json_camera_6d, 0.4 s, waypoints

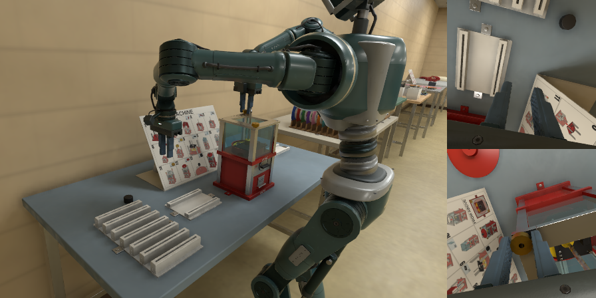R 92 -161 1203, -5 94 33, 72 27 -64, 26. L -196 12 997, -5 94 34, -77 -26 58, 26. Base. Camera 1255, 6 -94 -33
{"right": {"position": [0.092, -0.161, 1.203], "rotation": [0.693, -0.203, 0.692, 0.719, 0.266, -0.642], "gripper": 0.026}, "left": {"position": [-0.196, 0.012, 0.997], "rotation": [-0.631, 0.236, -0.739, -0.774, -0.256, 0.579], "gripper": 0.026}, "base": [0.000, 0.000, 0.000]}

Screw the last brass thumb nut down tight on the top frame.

{"right": {"position": [0.092, -0.160, 1.202], "rotation": [0.693, -0.203, 0.692, 0.719, 0.266, -0.642], "gripper": 0.041}, "left": {"position": [-0.197, 0.013, 0.997], "rotation": [-0.631, 0.236, -0.739, -0.774, -0.256, 0.579], "gripper": 0.026}, "base": [0.000, 0.000, 0.000]}
